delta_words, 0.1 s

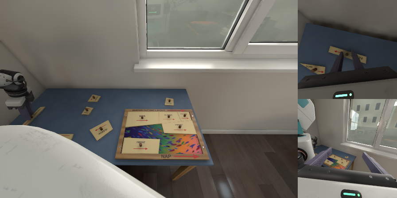R 435 64 -89, -47 13 87, 88 8 46, 128. L -705 506 356, -34 93 -14, -36 0 93, 32. Base. Head 26 46. Camera 533, 0 72 70, 100 0 0

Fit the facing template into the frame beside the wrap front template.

L right 0 close 32 B500500500 E499499
